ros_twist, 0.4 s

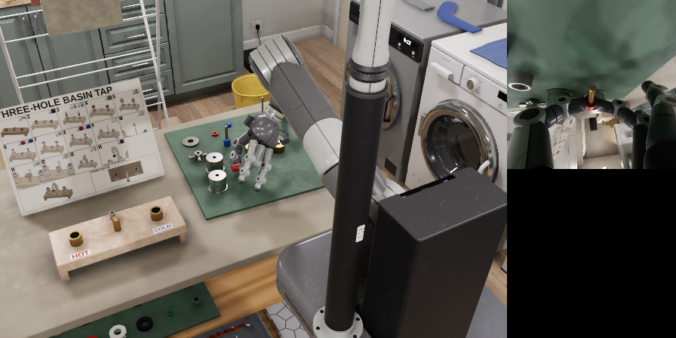R 644 26 53, -7 66 -75, -99 6 14, 14, tips 0 -21 157, 30 95 176, 0 17 160, -30 96 176. Base. Camera -552 558 1054, 71 -35 -61, -45 -89 -2

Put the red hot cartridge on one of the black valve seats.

twist: {linear: {x: -0.029, y: -0.036, z: 0.025}, angular: {x: -0.59, y: 0.05, z: 0.03}}
gripper: {position: 0.000}
thumb: {thumb_x: 0.000, thumb_y: 0.000, thumb_z: 0.000}
index: {index_x: 0.000, index_y: 0.000, index_z: 0.000}
middle: {middle_x: 0.000, middle_y: 0.000, middle_z: 0.000}
ring: {ring_x: 0.000, ring_y: 0.000, ring_z: 0.000}
cmd_vel: {linear: {x: 0.000, y: 0.000}, angular: {z: 0.000}}
